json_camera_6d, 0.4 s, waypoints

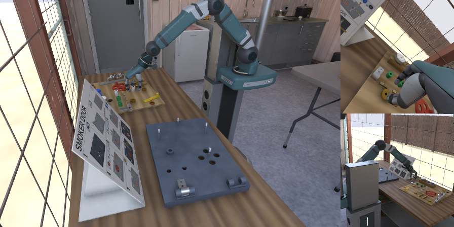R -196 -130 1115, -2 83 55, -97 12 -21, 17, tips 15 24 124, 16 69 125, 7 44 74. Base. Camera 581, 1 -85 -53
{"arm": {"position": [-0.196, -0.130, 1.115], "rotation": [0.241, 0.538, -0.808, -0.970, 0.119, -0.210], "gripper": 0.017, "thumb": [0.015, 0.024, 0.124], "index": [0.016, 0.069, 0.125], "middle": [0.007, 0.044, 0.074]}, "base": [0.000, 0.000, 0.000]}

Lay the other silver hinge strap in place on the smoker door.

{"arm": {"position": [-0.215, -0.094, 1.079], "rotation": [0.270, 0.512, -0.815, -0.963, 0.133, -0.236], "gripper": 0.017, "thumb": [0.015, 0.024, 0.124], "index": [0.015, 0.069, 0.125], "middle": [0.007, 0.044, 0.075]}, "base": [0.000, 0.000, 0.000]}
